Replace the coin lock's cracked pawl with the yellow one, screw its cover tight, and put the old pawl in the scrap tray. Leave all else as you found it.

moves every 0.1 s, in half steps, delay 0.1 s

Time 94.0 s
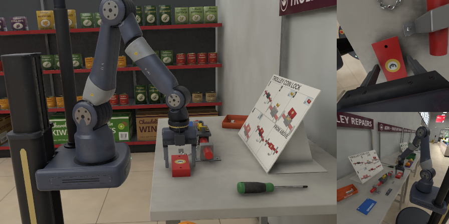C514 R505607495500600500600500502078e459478511

R500500500500500500460
R500500500500500500460
R498500500500500500460
R498500500500500500460
R500500498500500500460
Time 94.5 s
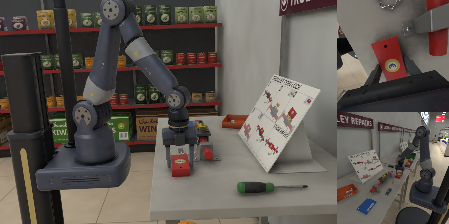C514 R504607495500600500600500502058e459478511

R500500498500500500490
R500500500500500500490
R498500500500500500490
hold
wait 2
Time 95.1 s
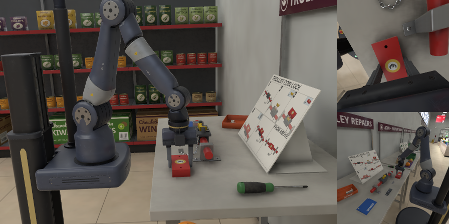C514 R504607494500600500600500502057e459478511

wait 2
R500478500
R500454500
R500424500
R500406502
